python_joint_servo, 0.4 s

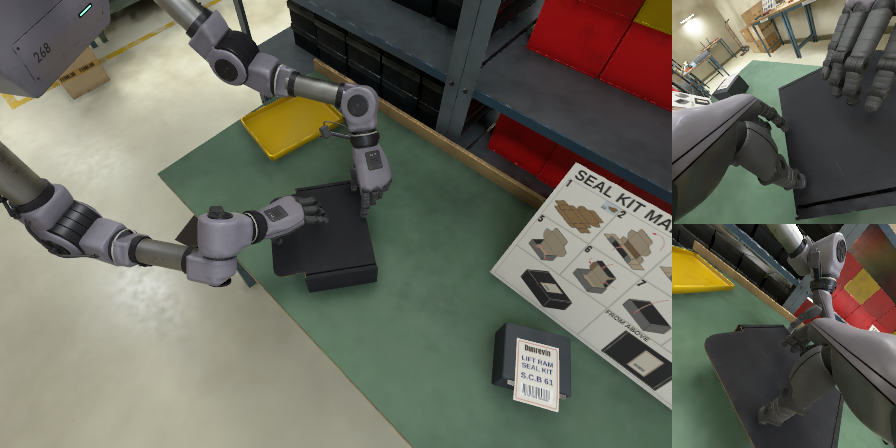R joints 1 5 91 -128 64 115, 461 -78 105, 16 22 -96, 55 79 27, 96, tips 16 -7 123, 26 104 125, 5 104 125, -16 104 122, -39 101 104. L joints 35 -4 49 -147 69 120, 591 25 96, -11 -7 -99, -56 83 0, 45, tips 16 -4 126, 24 -83 127, 5 -43 72, -11 -40 63, -27 -38 57. Torso joints 617. Base. Camera 707 -485 841, -18 49 -85, 97 25 -6
right.servo_j([0.014, 0.089, 1.590, -2.242, 1.117, 2.004])
right.gripper.move(0.096)
right.move_thumb(0.016, -0.007, 0.123)
right.move_index(0.026, 0.104, 0.125)
right.move_middle(0.005, 0.104, 0.125)
right.move_ring(-0.016, 0.104, 0.122)
right.move_little(-0.039, 0.101, 0.104)
left.servo_j([0.603, -0.067, 0.856, -2.573, 1.206, 2.098])
left.gripper.move(0.045)
left.move_thumb(0.016, -0.004, 0.126)
left.move_index(0.024, -0.083, 0.127)
left.move_middle(0.005, -0.043, 0.072)
left.move_ring(-0.011, -0.040, 0.063)
left.move_little(-0.027, -0.038, 0.057)
torso.move(0.617)
base.move(0.000, 0.000, 0.000)

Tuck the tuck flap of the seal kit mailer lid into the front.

right.servo_j([0.012, 0.090, 1.590, -2.237, 1.115, 2.000])
right.gripper.move(0.095)
right.move_thumb(0.015, -0.006, 0.124)
right.move_ring(-0.016, 0.103, 0.122)
left.servo_j([0.591, -0.066, 0.852, -2.567, 1.197, 2.088])
left.gripper.move(0.038)
left.move_thumb(0.015, -0.008, 0.125)
left.move_index(0.024, -0.085, 0.127)
left.move_middle(0.005, -0.043, 0.067)
left.move_ring(-0.011, -0.040, 0.059)
left.move_little(-0.027, -0.038, 0.055)
base.move(-0.001, 0.000, 0.000)
